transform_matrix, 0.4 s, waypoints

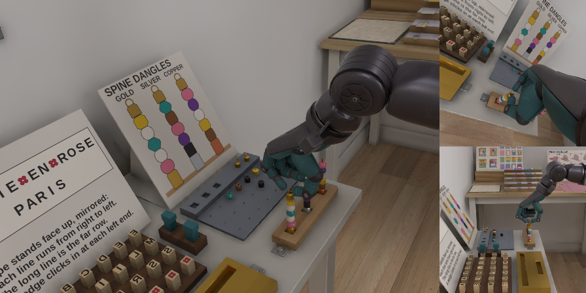R 593 307 890, -8 2 -100, 98 20 -7, 0, tips 17 34 104, 19 62 104, 6 35 84, -9 31 76, -18 32 67. Base. Camera 186 635 1300, 76 -39 -51, -51 -85 -11
matrix: -0.195 0.978 -0.077 0.593 0.980 0.197 0.022 0.307 0.037 -0.071 -0.997 0.890; gripper: 0.000; thumb: 0.017 0.034 0.104; index: 0.019 0.062 0.104; middle: 0.006 0.035 0.084; ring: -0.009 0.031 0.076; little: -0.018 0.032 0.067
base: 0.000 0.000 0.000

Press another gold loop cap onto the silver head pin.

matrix: -0.195 0.977 -0.088 0.605 0.981 0.196 0.010 0.306 0.027 -0.084 -0.996 0.920; gripper: 0.001; middle: 0.006 0.036 0.086; ring: -0.009 0.031 0.077; little: -0.018 0.033 0.071
